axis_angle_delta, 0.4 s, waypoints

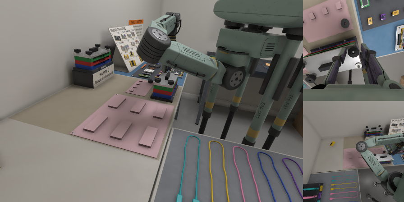R 326 -324 107, 0 0 -100, -87 -50 0, 40. Base. Camera 867 466 381, -45 -76 -46, -88 47 9

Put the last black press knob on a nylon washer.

position: 0.1 -0.1 2.1; rotation: 0.00 0.00 1.00 12.1; gripper: 4.3
base: 0.0 0.0 0.0
